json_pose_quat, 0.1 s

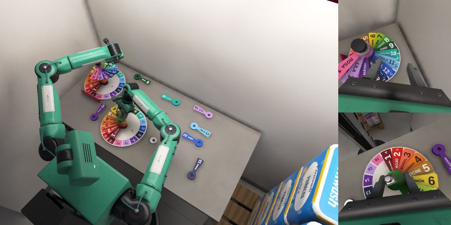R 460 238 121, -54 10 -83, 18 98 0, 48. L 722 503 236, 26 48 -84, 87 -49 -1, 64. Base. Camera 14 -452 1371, 43 31 -84, 58 -81 -1
{"right": {"position": [0.460, 0.238, 0.121], "rotation": [0.288, -0.088, -0.953, -0.026], "gripper": 0.048}, "left": {"position": [0.722, 0.503, 0.236], "rotation": [0.148, -0.828, -0.484, -0.243], "gripper": 0.064}, "base": [0.000, 0.000, 0.000]}

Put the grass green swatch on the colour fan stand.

{"right": {"position": [0.460, 0.237, 0.113], "rotation": [0.287, -0.089, -0.954, -0.025], "gripper": 0.042}, "left": {"position": [0.763, 0.479, 0.188], "rotation": [0.152, -0.819, -0.498, -0.240]}}
